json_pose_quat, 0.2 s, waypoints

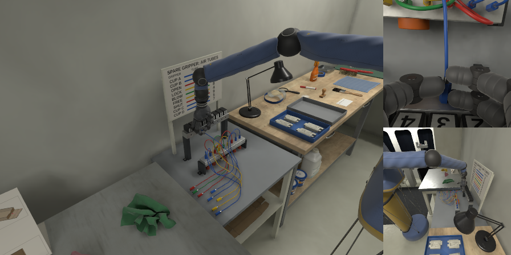R 963 -90 189, 2 -1 -100, 10 99 -1, 2, tips 0 -14 159, 15 7 161, -15 12 160. Base. Camera 175 685 941, 63 -55 -54, -69 -72 -7
{"arm": {"position": [0.963, -0.090, 0.189], "rotation": [0.011, 0.050, 0.999, -0.003], "gripper": 0.002, "thumb": [0.000, -0.014, 0.159], "index": [0.015, 0.007, 0.161], "middle": [-0.015, 0.012, 0.160]}, "base": [0.000, 0.000, 0.000]}

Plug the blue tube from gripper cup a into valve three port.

{"arm": {"position": [0.963, -0.088, 0.196], "rotation": [0.009, 0.052, 0.999, -0.003], "gripper": 0.014, "thumb": [0.000, -0.019, 0.159], "index": [0.015, 0.018, 0.161], "middle": [-0.015, 0.018, 0.161]}}
